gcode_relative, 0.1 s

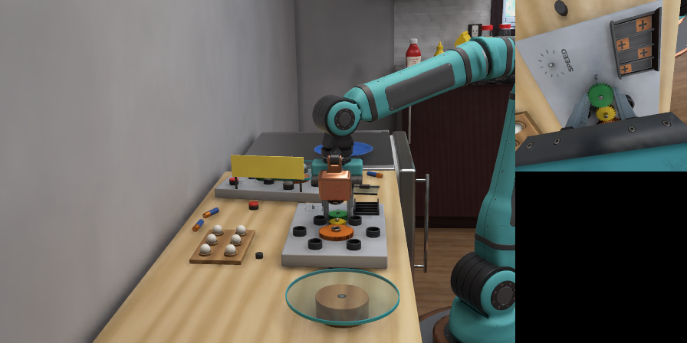R 397 245 907, 0 0 -100, -99 -14 0, 41. Camera 142 1534 1392, 31 -91 -28, -95 -31 -6

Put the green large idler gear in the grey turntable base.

G91 G1 X0.0 Y0.0 Z0.0 A0.0 B0.0 C0.0 S31.5
